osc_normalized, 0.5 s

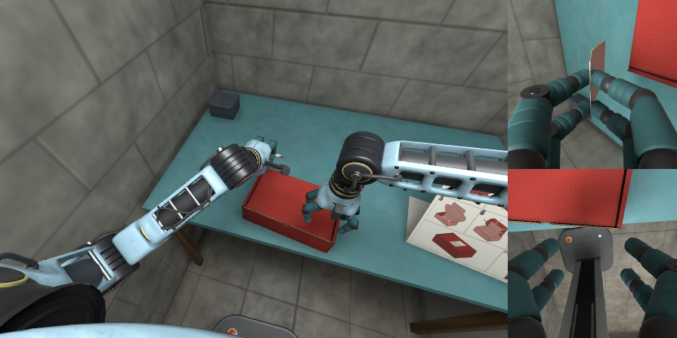R 398 -98 1012, 0 0 -100, -12 -99 0, 64, tips 19 -40 131, 19 40 131, -19 40 131, -19 -40 131. L 543 79 1044, 77 -17 -61, -60 13 -79, 0, tips 19 3 130, 19 -7 130, -19 -6 130, -19 4 129. Base. Head 13 52. Camera 121 18 1513, 60 14 -79, 22 -97 0

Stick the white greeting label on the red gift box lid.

[0.013, -0.003, -0.006, 0.000, 0.003, 0.000, -0.14, 0.000, 0.000, 0.000, 0.000, 0.000, 0.000, 0.000, 0.000, 0.000, 0.000, 0.000, 0.000, 0.014, -0.003, -0.007, 0.000, 0.000, 0.000, 1.00, 0.000, 0.000, 0.000, 0.000, 0.000, 0.000, 0.000, 0.000, 0.000, 0.000, 0.000, 0.000, -0.163, 0.019, 0.032, 0.000, 0.000]
